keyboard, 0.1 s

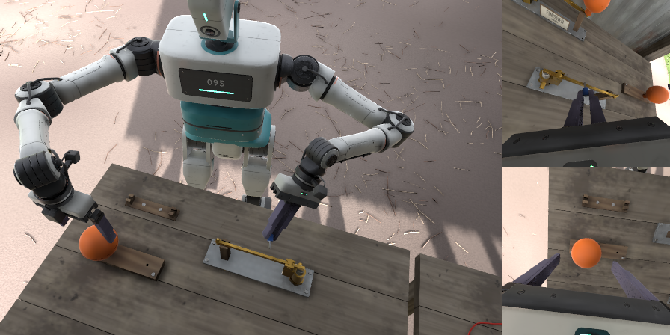R -389 792 365, 0 100 0, 95 0 -32, 128. L 83 821 372, -43 77 -47, -86 -51 -5, 14. Base. Camera 972, 3 81 58, 100 -4 0

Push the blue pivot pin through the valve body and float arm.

L> d14 f9 w1 k3 e2 l2 x14
